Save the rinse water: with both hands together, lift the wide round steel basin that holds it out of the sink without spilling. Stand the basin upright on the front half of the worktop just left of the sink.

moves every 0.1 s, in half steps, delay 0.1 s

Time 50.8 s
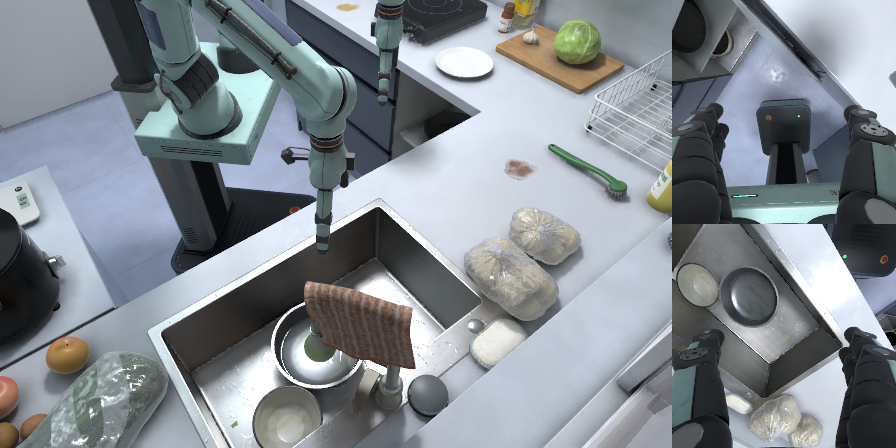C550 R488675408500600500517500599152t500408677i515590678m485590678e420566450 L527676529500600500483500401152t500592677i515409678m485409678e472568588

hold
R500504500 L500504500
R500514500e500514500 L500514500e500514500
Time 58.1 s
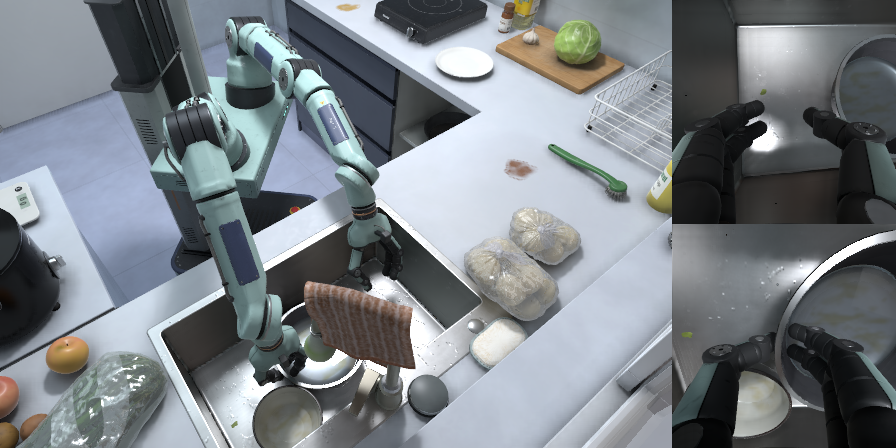C550 R458761360506600504579492560006t500486676i515514678m485514679e428632417 L516745413519589458418491443050t500537677i515465678m485465678e468671523

R503500505t500504500
R509500513t500505500
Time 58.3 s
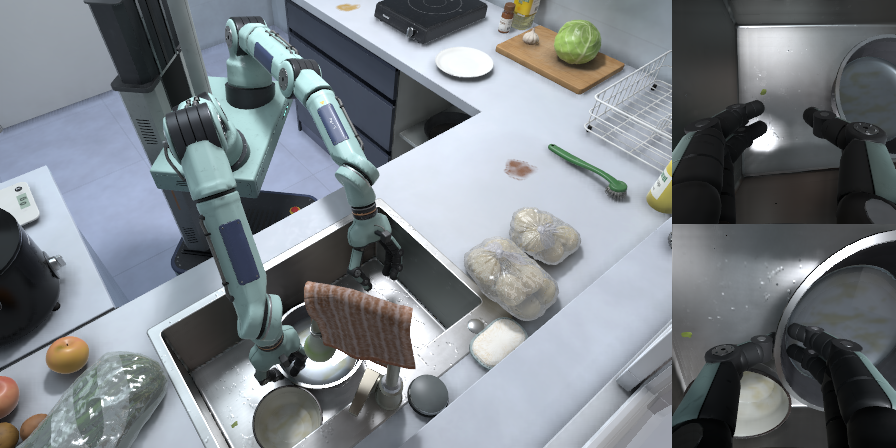C550 R458761360506600504580493560005t500488677i515515679m485516678e428632418 L516745413519589458418491443050t500537677i515465678m485465678e468671523

R520498523t500509496i500491497m500492497
R529498534t500518490i500484493m500484493
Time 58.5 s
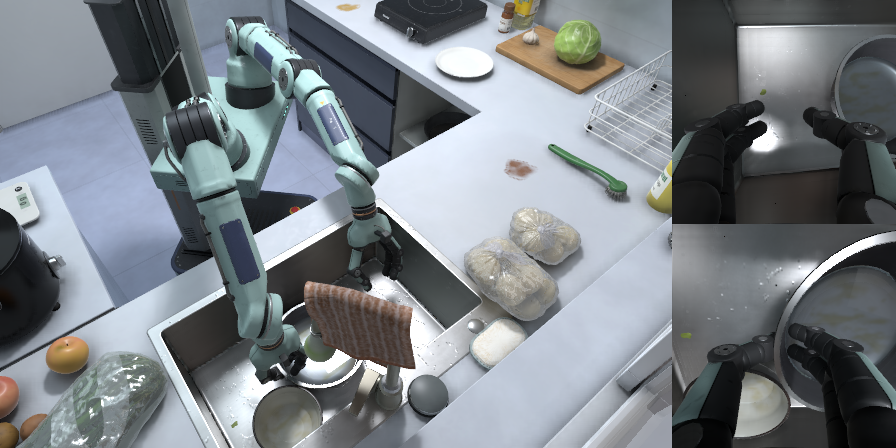C550 R458761361506600504580493560004t500488677i515515678m485515678e428631418 L516745413519589458418491444050t500537677i515465678m485465678e468671523

R539500546t500526484i500477490m500478490
R544498553i500478490
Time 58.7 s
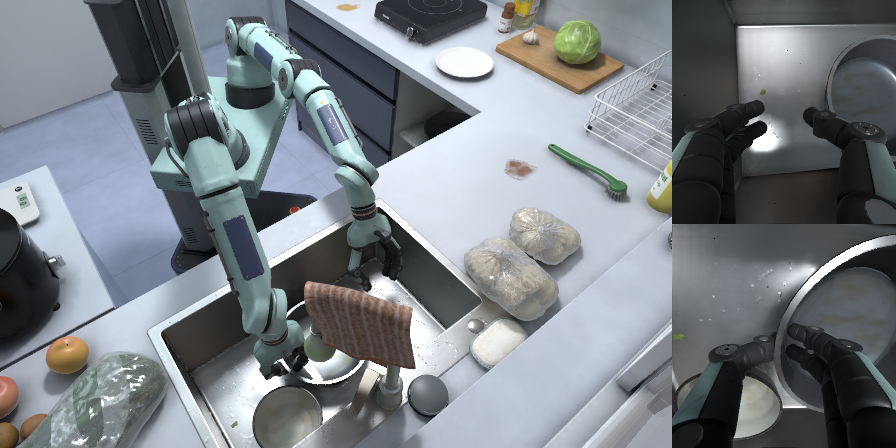C550 R461761365506600504580493560000t500490676i515513678m485512677e430630420 L516746413519589459418491443050t500537677i515465678m485465678e468671523

R546498556t500526485m500481492 L498498501
R545498554m500482492
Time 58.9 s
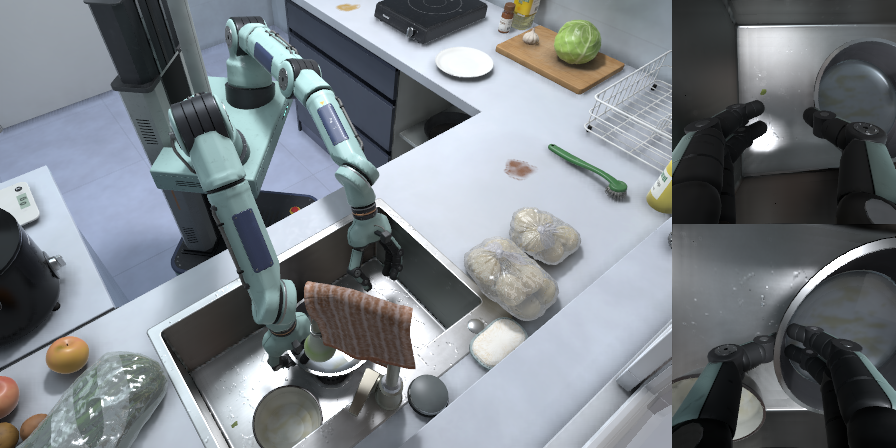C550 R466761371506600505580492560000t500490676i515512677m485511677e432628422 L516745413519589459418491443050t500537677i515465678m485465678e468671523

R538498547
R532498539i500478490 L500500500
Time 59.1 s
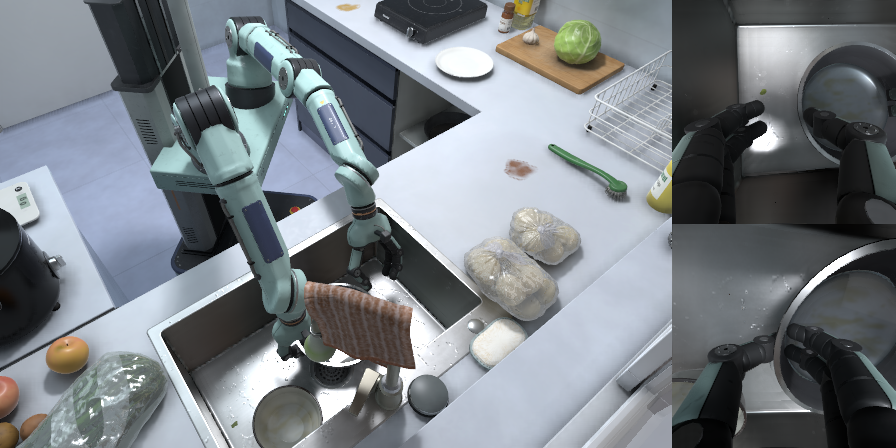C550 R471761376506600504580492560000t500490676i515512677m485511677e434626424 L516745413519589459418491443050t500537677i515465678m485465678e468670523

R522498526
R515500519
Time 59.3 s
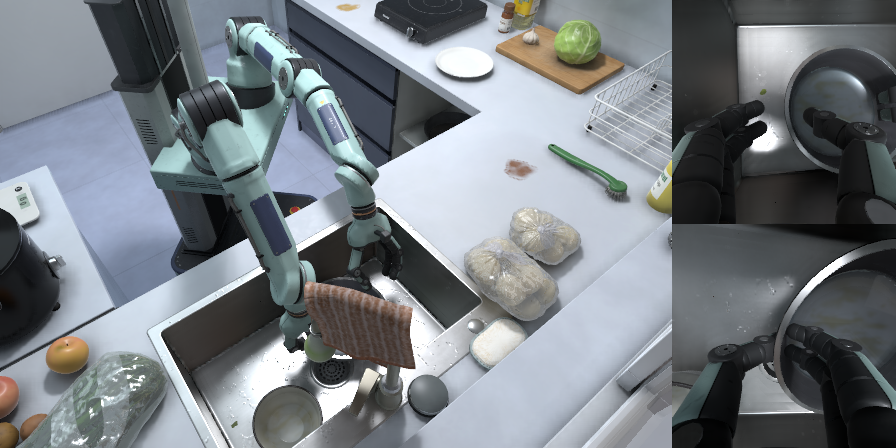C550 R474761380506600505580492560000t500490676i515513677m485511677e436626425 L516745413519589458418491443050t500537677i515465678m485465678e468671523

R508500509
hold
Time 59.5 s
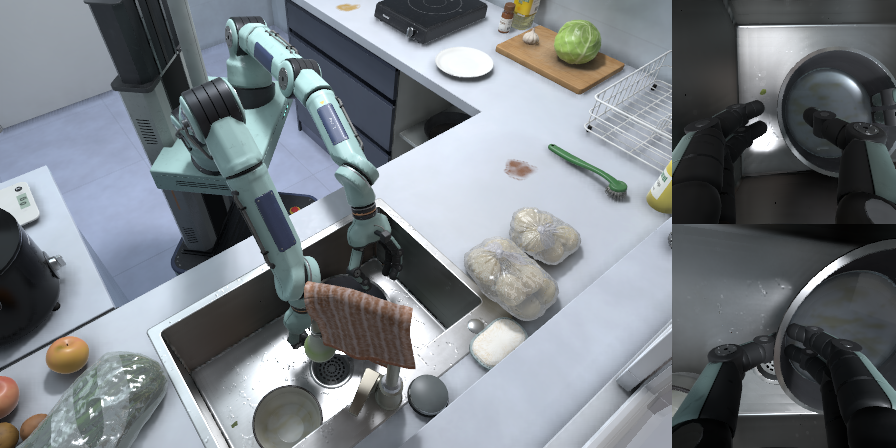C550 R475761381506600505580492560000t500490676i515512677m485511677e436625426 L516745413519589458418491443050t500537677i515465678m485465678e468671523

R500498500
hold
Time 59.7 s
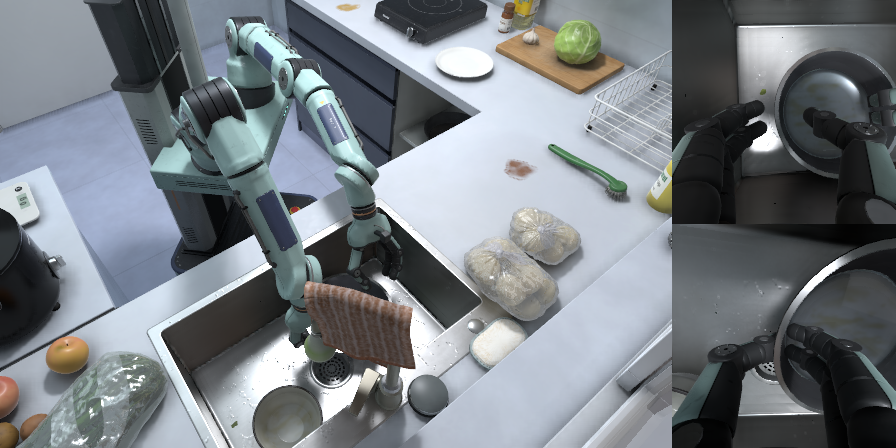C550 R475761381506600505580492560000t500490676i515512677m485511677e436625426 L516745413519589458418491443050t500537677i515465678m485465678e468671523

hold
hold
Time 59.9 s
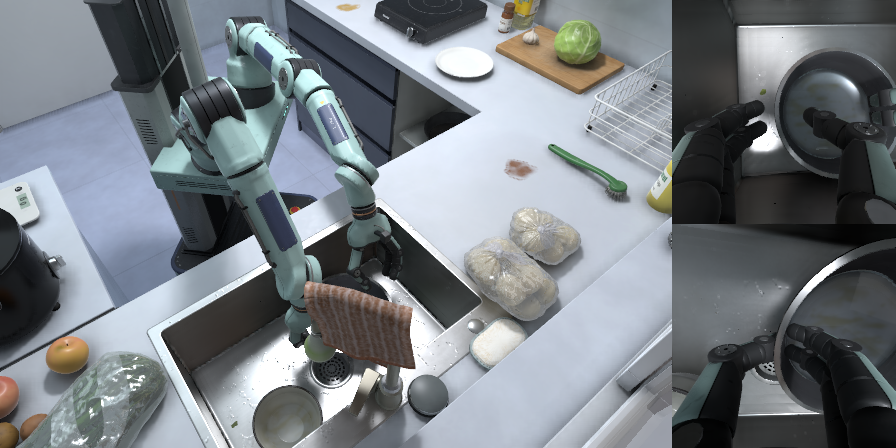C550 R475761381506600505580492560000t500490676i515512677m485511677e436625426 L516745413519589458418491443050t500537677i515465678m485465678e468671523

R499498503 L501508502t500497500i500502500m500502500
R498498508 L501518502t500494500i500506500m500506500
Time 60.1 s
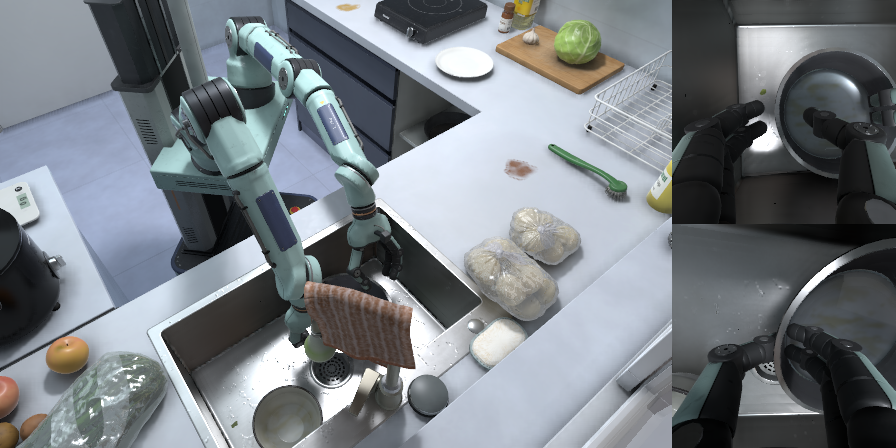C550 R475761381506600505580492560000t500490676i515512677m485511677e436625426 L516745413519589458418491443050t500537677i515465678m485465678e468671523

R498500508 L500536500
R498500508 L500546500t500494500i500506500m500506500
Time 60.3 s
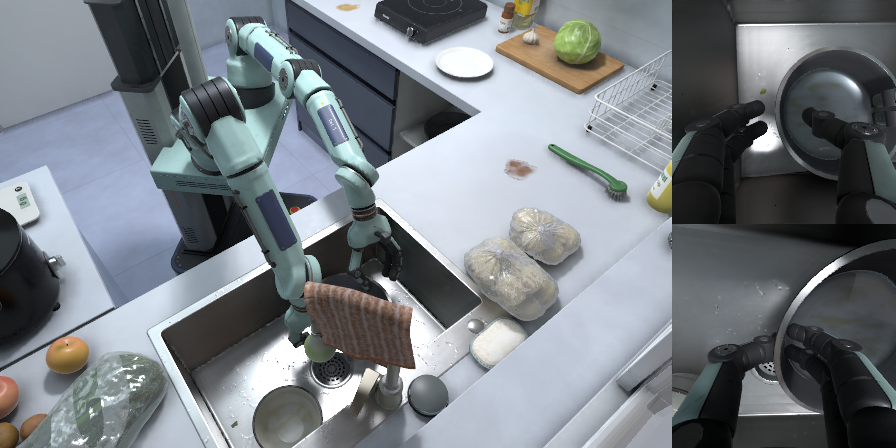C550 R475761382506600505580492560000t500490676i515513677m485511677e436625426 L516748413519589458418491444043t500533677i515468678m485468678e468673522

L500550500t500494500i500506500m500506500
L502542499t500494500i500506500m500506500
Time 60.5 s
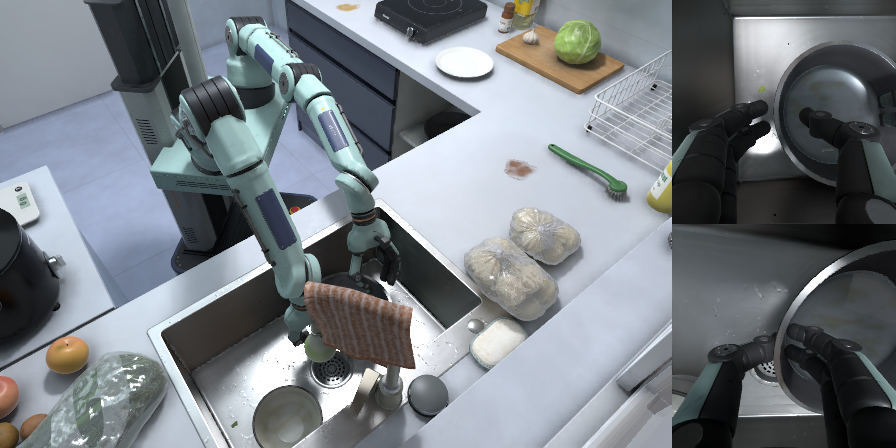C550 R475761383506600505580492560000t500490676i515513677m485511677e436625426 L516753413519589459418491443036t500530677i515471678m485471678e468676522

L500532500t500494500i500506500m500506500
L501520502t500494500i500506500m500506500
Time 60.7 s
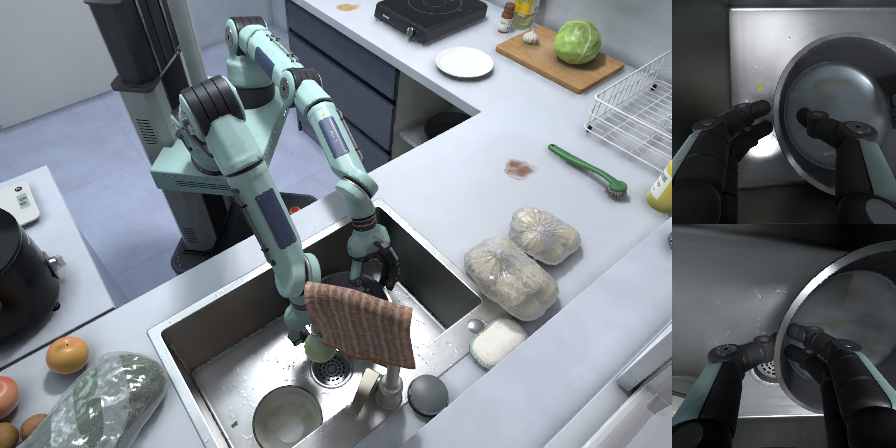C550 R475761383506600505580492560000t500490676i515513677m485511677e436625426 L516758413519589459418491444029t500526677i515475678m485475678e468679522

R500498500 L501508502t500494500i500506500m500506500
Lt500494500i500506500m500506500
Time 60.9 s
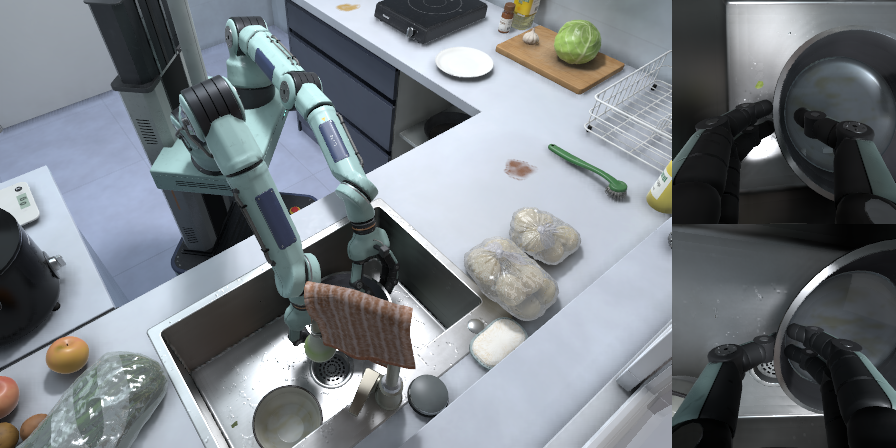C550 R475761383506600505580492560000t500490676i515512677m485511677e436625426 L516760413519589459418491443022t500523677i515478678m485478678e468680522

Lt500494500i500506500m500506500
Lt500494500i500506500m500506500
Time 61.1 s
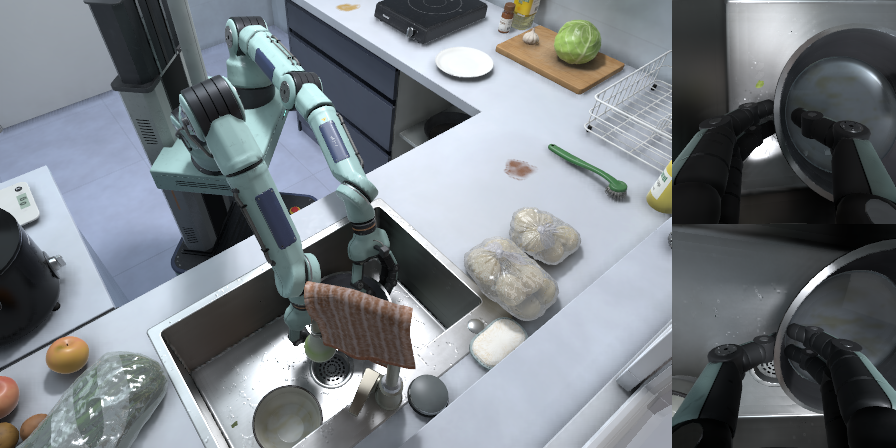C550 R475761383506600505580492560000t500490676i515512677m485511677e436625426 L516760413519589459418491443015t500519677i515482678m485482678e468680522

Lt500494500i500506500m500506500
Lt500494500i500506500m500506500
